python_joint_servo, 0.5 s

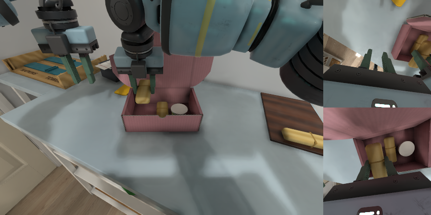R joints 146 0 -93 67 100 -91 67, 576 52 119, 22 1 -98, 1 -100 0, 40. L joints 153 33 -99 80 -67 102 -132, 563 211 161, 0 0 -100, 1 -100 0, 30. Torso joints 302. Base. Head 0 40. Camera 231 0 333, 77 0 -64, 0 -100 0
right.servo_j([2.543, -0.004, -1.617, 1.170, 1.741, -1.585, 1.163])
right.gripper.move(0.040)
left.servo_j([2.673, 0.585, -1.724, 1.399, -1.173, 1.776, -2.313])
left.gripper.move(0.030)
torso.move(0.302)
base.move(0.000, 0.000, 0.000)
head.move(-0.001, 0.692)

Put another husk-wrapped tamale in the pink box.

right.servo_j([2.473, -0.004, -1.677, 1.191, 1.699, -1.500, 1.178])
right.gripper.move(0.038)
left.servo_j([2.673, 0.585, -1.724, 1.401, -1.173, 1.776, -2.312])
